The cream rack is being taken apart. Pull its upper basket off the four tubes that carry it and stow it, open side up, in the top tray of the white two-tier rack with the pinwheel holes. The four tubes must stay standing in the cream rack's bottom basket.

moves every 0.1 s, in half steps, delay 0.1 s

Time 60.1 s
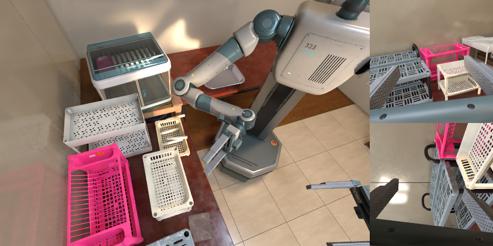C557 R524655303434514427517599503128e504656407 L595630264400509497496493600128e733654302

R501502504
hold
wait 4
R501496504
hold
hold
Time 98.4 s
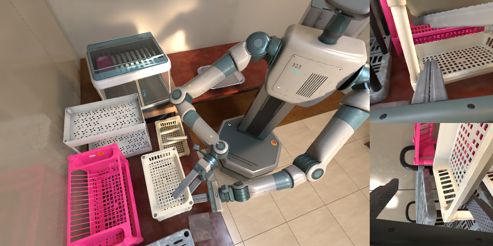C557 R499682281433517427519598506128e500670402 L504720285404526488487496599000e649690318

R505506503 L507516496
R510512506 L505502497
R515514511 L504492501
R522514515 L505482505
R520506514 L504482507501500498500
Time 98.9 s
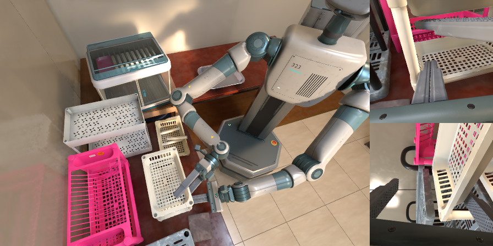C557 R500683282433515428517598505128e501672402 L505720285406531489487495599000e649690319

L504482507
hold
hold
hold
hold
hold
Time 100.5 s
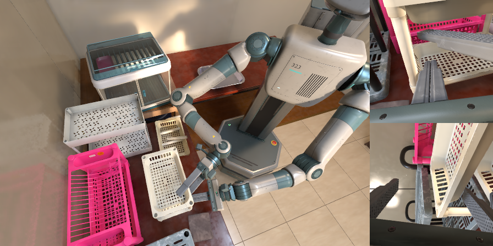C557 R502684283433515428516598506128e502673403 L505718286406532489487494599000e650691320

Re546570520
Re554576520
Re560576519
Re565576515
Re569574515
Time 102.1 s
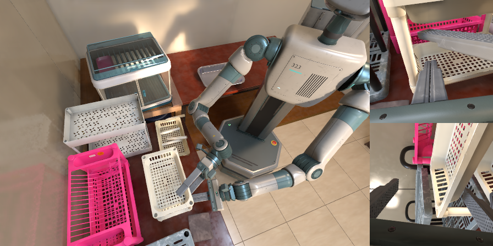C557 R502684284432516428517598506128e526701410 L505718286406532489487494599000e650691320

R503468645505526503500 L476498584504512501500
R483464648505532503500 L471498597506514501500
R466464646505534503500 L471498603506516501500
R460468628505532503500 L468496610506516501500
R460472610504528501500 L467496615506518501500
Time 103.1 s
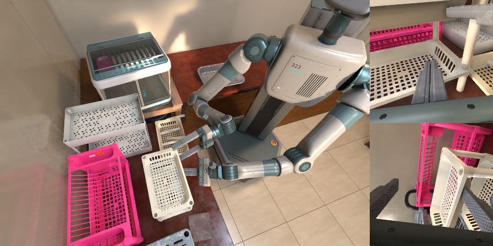C557 R495676326414517452516598506128e526704428 L494718321406532509505487599000e642693329

L491496541502506500500
L496496528
hold
R502498500 L500496508
hold
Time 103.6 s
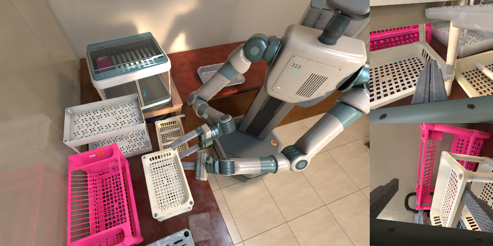C557 R494675327413517454517598506128e526704428 L492718328406532513508486599000e640693331

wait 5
L502496500
hold
hold
hold
R500494502 L502508500
R500492502 L504518499
R499486504 L504526501
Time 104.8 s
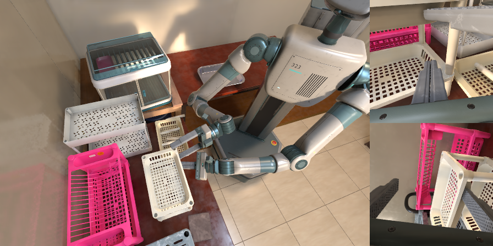C557 R494675327413517454517598506128e526704427 L491718328406532513509486599000e639693331

R501484504 L504528501
R501482504 L507530503
R503482503 L507540503
R503480503 L507548503
R505476503 L509554502
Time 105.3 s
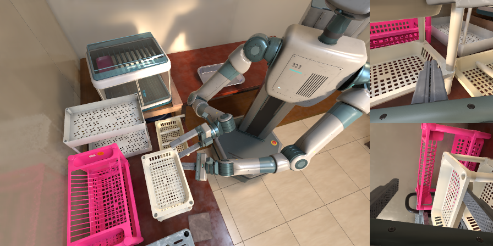C557 R494674327413518454517598506128e525703427 L491720328405529513509485599000e639693331

R505474503 L509560502
R505470503 L509564502
L511566504
R505468503 L511568504
hold
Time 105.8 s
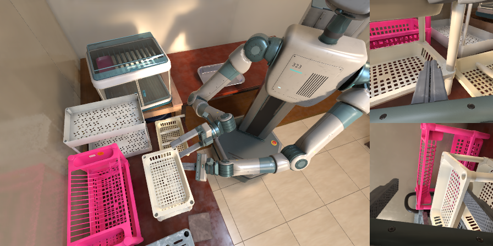C557 R494674327413519454518598507128e526703427 L491720328405527513509485598000e639693331

hold
R502466501
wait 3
L511570504
R502466501
R502464501
hold
L511572504
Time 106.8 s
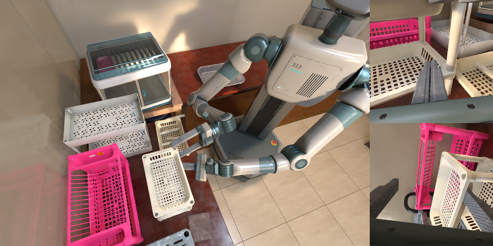C557 R494674327414520454518598507128e526703427 L491720328404526513509485598000e639693332

hold
R502462501
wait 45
L515574501
R502462500
hold
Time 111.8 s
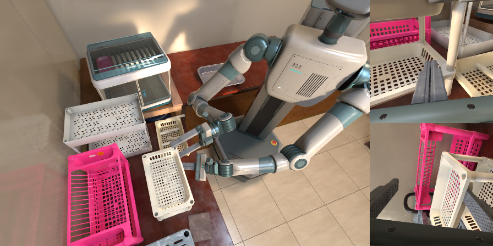C557 R494674328414520454518598508128e525703427 L491720329404526513509485599000e639693332

hold
L517574502
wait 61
R502460500
L516576500
R504460501
hold
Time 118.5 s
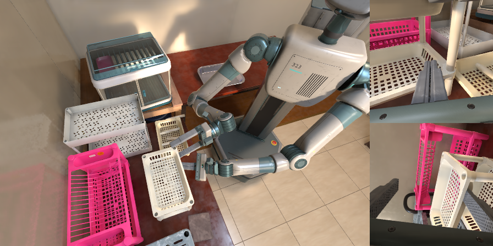C557 R494674328413520454519598508128e525703426 L491720329404526513509486599000e639693332

hold
hold
hold
hold
hold
hold
hold
R502460500
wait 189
L516576500
hold
hold
R502468500 L516566500
R502474500 L515554501
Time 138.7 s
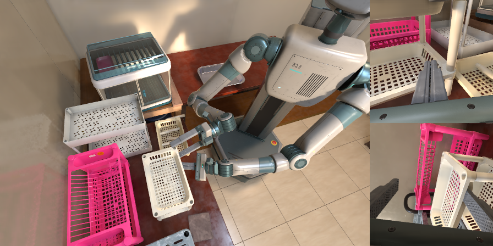C557 R494674328413520454519598508128e525703426 L491720329404526513509485598000e639693332

R500480500 L514540499e500496492
R500486500 L512526499
R500494500 L512514499
R502502500 L510500498
R504508499 L509490496
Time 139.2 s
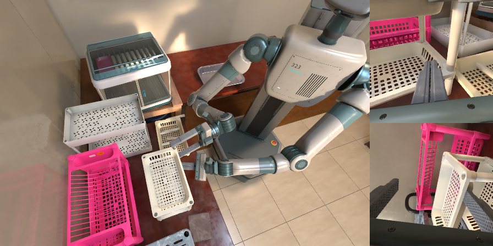C557 R494673327413519454518598506128e526703426 L491720329405529513509485599000e639692330

R505514497 L509482494
R505518497 L506480492
hold
hold
hold
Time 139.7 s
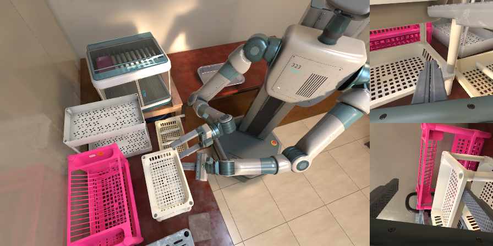C557 R494675327413517454517598506128e527704427 L492718327406532513508485599000e640692329

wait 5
R502500501
hold
hold
hold
R517498459 L517498459
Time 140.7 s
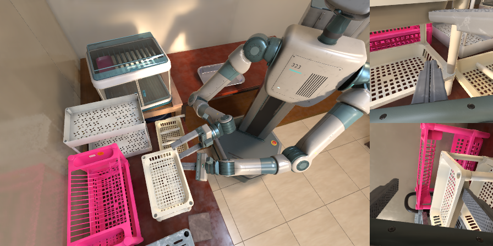C557 R494676327413517454517598506128e527704428 L492718327406532513509486599000e640691329

R534498416 L531498415498498500500
R547498376e542506373 L543498375498494500500
R552498362e546498364 L548498363498494500500
R547496366 L545496368498494500500
R541496375 L541498379498494500500
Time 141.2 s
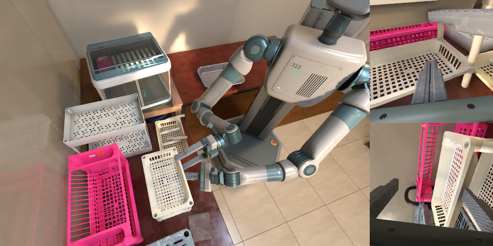C557 R501676309413517454517598506128e534705407 L498718309406532510506486599000e645688319

R533496394 L535496397
R525496412 L530498417498496500500
R519496434 L522496437
R513496452 L518496455
R510498471 L512496471
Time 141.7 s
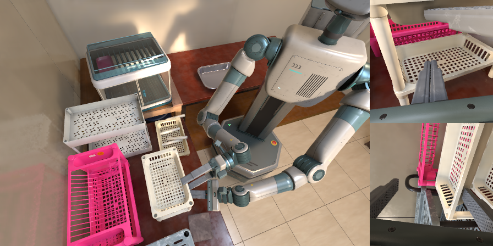C557 R505676291413517454516598506128e540703393 L503718292406532508504487599000e646685316

R507498484
hold
hold
hold
hold
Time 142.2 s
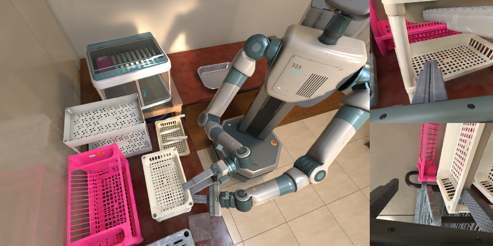C557 R507676287413517454517598506128e541702390 L504718288405532507503488599000e646685315

hold
hold
hold
L501498504
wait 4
R504492499 L504506501
R503488495 L504516499
R503482493 L506524499
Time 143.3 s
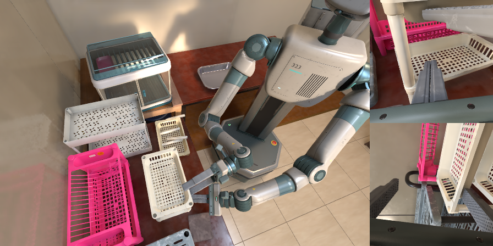C557 R507676287413517454517598506128e541702390 L504719288405532507504488599000e646685315

R503480493 L506526499
R503478495 L508532500
R503476495 L508542500500498498500
R501476498 L508550500
R503472497 L508558500
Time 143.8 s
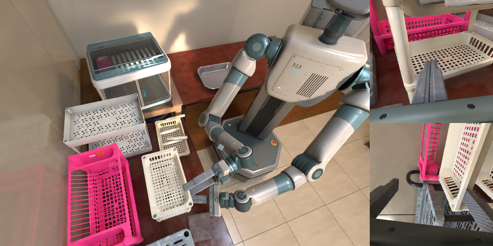C557 R507674286413518454517598507128e542701388 L504720288405530507504488599000e645686318

R504468499 L510562500
R504466499 L510566500
R506464499 L510570500
R506462501 L511572502
R506460501 L513574501
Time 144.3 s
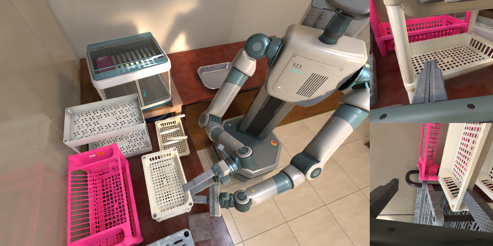C557 R507674286413519454518598507128e542701387 L504720288404527507504488599000e644687319

hold
hold
R500500500500500500500 L500500500500500500500
hold
R500500500
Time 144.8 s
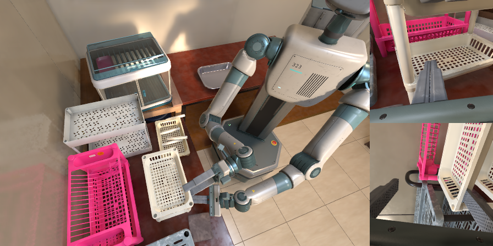C557 R507674286413519454518598507128e542701387 L504720288404526507504488599000e644687319

hold
hold
R502496501 L502508501499500496500
R502492501 L504514501
R504490501498500500500 L504522501499500496500
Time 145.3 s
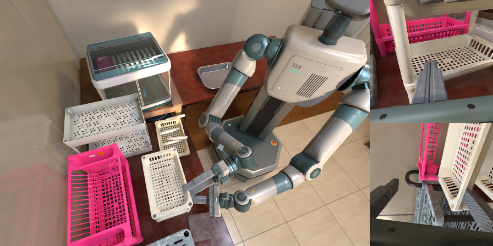C557 R507674286413520454518598508128e542701387 L504720288404526507504488599000e645687319

R504486501 L506528501501500494500
R504482501 L506534501
R504480501499500502500 L508538500
R504478499 L508544500501498494500
R504474499 L508548498500498492500
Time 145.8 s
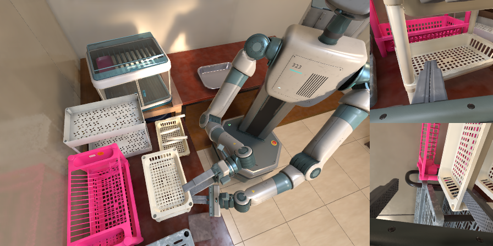C557 R507674286413520454518598507128e542701387 L504720288404527507504488599000e644687319

R504472499497500503500 L510554498
R504470499 L510558500500500490500
R504468499 L510560500
R504466499 L510564500
L512568499499498488500
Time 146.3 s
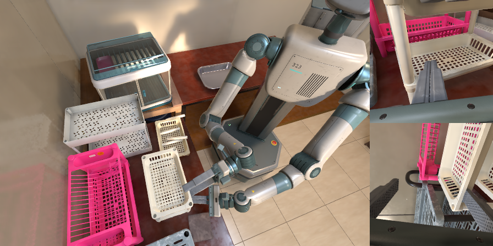C557 R507674286413519454518598507128e542701387 L504720288404527507504488599000e644687319

R506464501 L512570499
R506462501
L512572499
R504462499
hold
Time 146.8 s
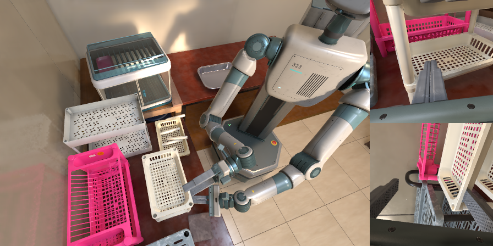C557 R507674286413520454518598507128e542701387 L504720288404527507504489599000e644687319

hold
hold
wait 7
R504462499495498505500
hold
hold
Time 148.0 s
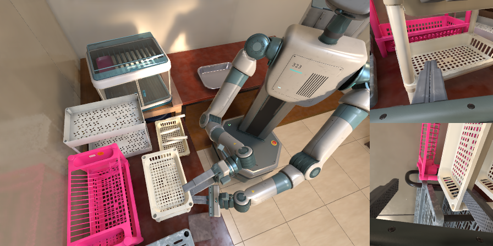C557 R507674286413520454518598507128e542701387 L504720288404527507504489599000e643687319

hold
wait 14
R502472500
R500480498
R500488498497500503500
R497498497
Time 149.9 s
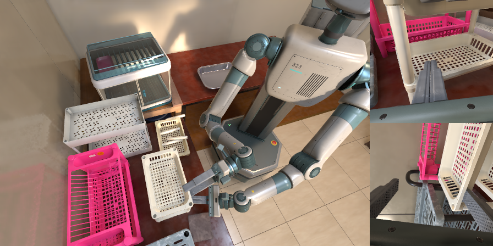C557 R507674286413519454518598507128e542701388 L503720288404527507504489599000e643686320

R495504497
R495508497
L515572501
hold
hold
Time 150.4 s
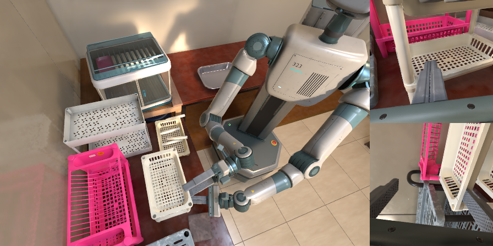C557 R507674286413517453517598506128e542701388 L503720287404527507504489599000e642686320

hold
hold
hold
R495506497
R491508496
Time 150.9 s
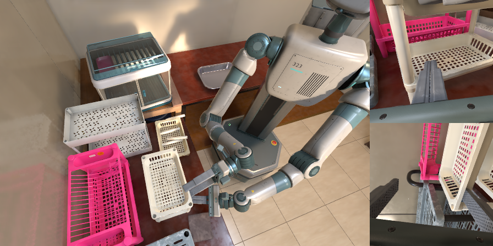C557 R507674286413517453516598505128e542702388 L503720287404527507504489599000e642686320

R490510494
R491508496
hold
hold
R492506494499510506500
R492506492498516511500
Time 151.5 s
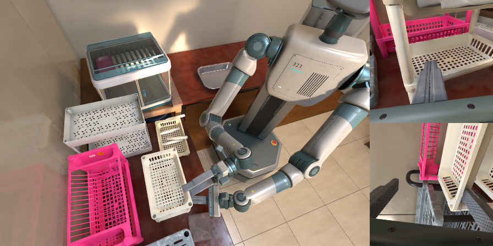C557 R507675285413518453517598506128e542702389 L503720287404527507504489599000e642686320

R494502491499516513500
R492498492e504492483
R492492494e495490489
R490486494
R493480496
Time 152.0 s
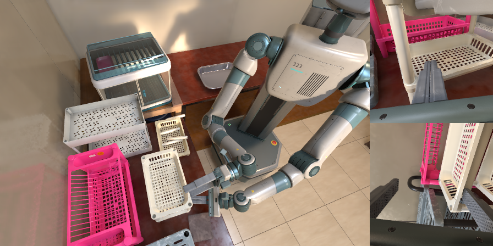C557 R507675285409514461513599505128e545701385 L503720287404527506504489599000e642686320

R493476496
R493474497
R495474497
R495474497497500505500
R498472499
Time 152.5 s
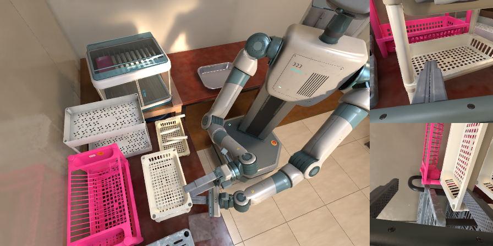C557 R507673285409515461514599505128e544700384 L503720287404527507504489599000e642686320

R498470499
hold
hold
hold
R500470500
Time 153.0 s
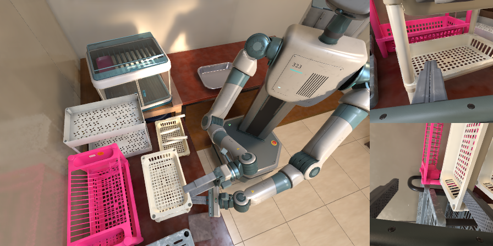C557 R507673285409516461515599506128e545700384 L503720287404527507504489599000e643686320

hold
hold
hold
hold
hold
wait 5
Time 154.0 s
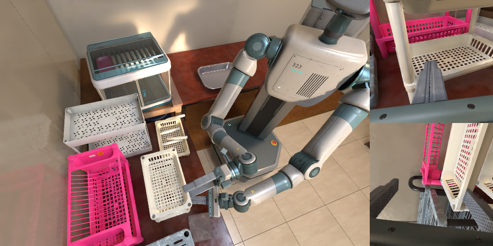C557 R507673285409515461514599505128e544700384 L503720287404527507504489599000e643686320

hold
hold
hold
hold
hold
hold
hold
hold
R502476500
hold
hold
hold
hold
hold
R502476500
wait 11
L517574502
hold
hold
hold
hold
hold
hold
hold
R500486500499500502500 L515562503
R498496499500500500500 L513552503
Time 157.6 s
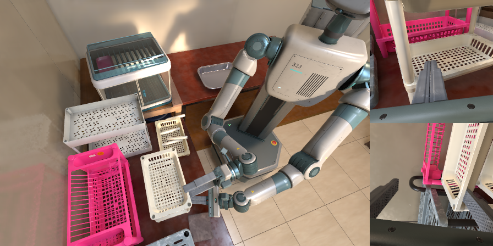C557 R507672285409515461514599505128e544700384 L503720287404526507504489599000e643686320

R498504500 L511542504
R502510500 L509532504
R509512504 L507524503
R518510506 L507518503
R524504507 L505516503
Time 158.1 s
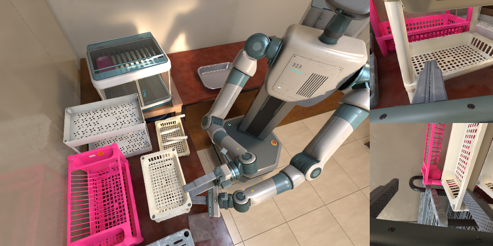C557 R507672285409515461514599505128e545700384 L503720287405529506503489599000e643685318

R525492509 L504514501
R516478507
R505466503
R483472498
R466484496
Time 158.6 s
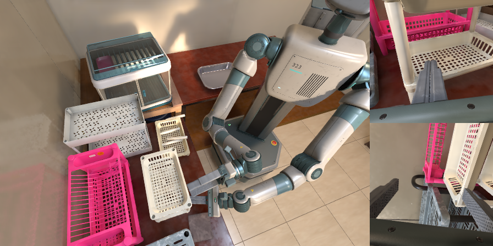C557 R510669286409514460514599505128e546700383 L503720287405531506503488599000e643685317

R455496492
R455500490
R461500493499502502500 L506514501
hold
L506514501
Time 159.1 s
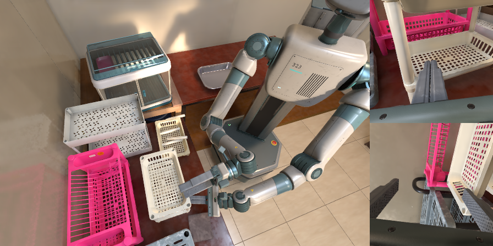C557 R503668284409515461514599505127e543698382 L503720287405531507503488599000e643684317

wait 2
R498504499500500500500
R496506499
R496510499500500498500
R496514499
R496518499
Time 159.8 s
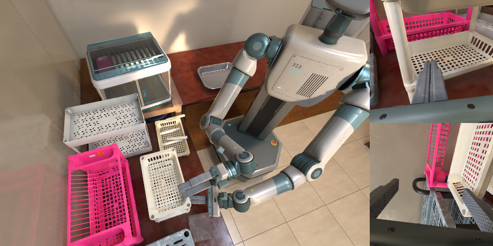C557 R502668284409515461514599504127e543698382 L503720287405531506503489599000e643684317

R496522499e495502505
R496526499
R495530497
R493534497
R493538497504500499500
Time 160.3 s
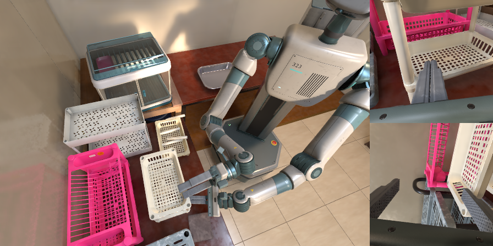C557 R502668284409514461514599503124e542698382 L503720287405531506503489599000e643684318

R493542497
R493544497
R491544498
hold
R491544498
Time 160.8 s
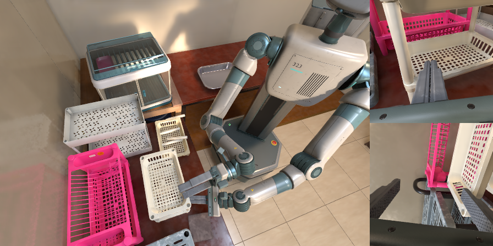C557 R502669284409513461513599503122e542698383 L503720287405530506503489599000e642684318

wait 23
R493544496
R494544493
R493546496
R492548500
R491548504
